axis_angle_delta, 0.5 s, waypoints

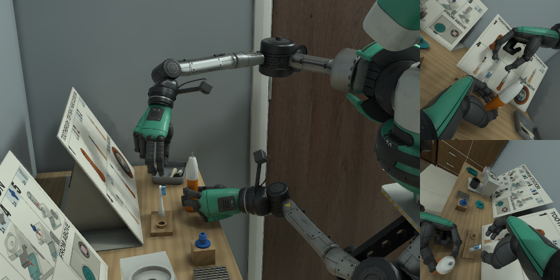R 588 -158 140, 0 -1 -100, 29 96 -1, 34, tips 15 22 124, 24 71 125, 6 71 125, -10 40 66, -21 39 60. L 515 -197 54, 51 -84 -21, -86 -52 0, 20, tips 14 -27 124, 22 -61 125, 5 -61 125, -10 -43 56, -22 -42 51. Base. Camera 536 848 562, -6 -94 -34, -100 6 -1

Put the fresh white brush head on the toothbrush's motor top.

right position: 0.3 0.2 -2.2; rotation: 0.02 0.01 1.00 31.6; gripper: 3.4; thumb: 0.0 0.0 0.0; index: 0.0 0.0 0.0; middle: 0.0 -0.1 0.0; ring: 0.0 0.0 0.0; little: 0.1 0.0 -0.1
left position: -0.1 0.0 -0.1; rotation: -0.28 0.17 -0.94 0.1; gripper: 0.5; thumb: 0.4 -3.9 -1.8; index: -0.2 2.2 -1.0; middle: 0.0 1.9 -0.9; ring: 0.0 0.0 0.0; little: 0.0 0.0 0.0
base: 0.0 0.0 0.0
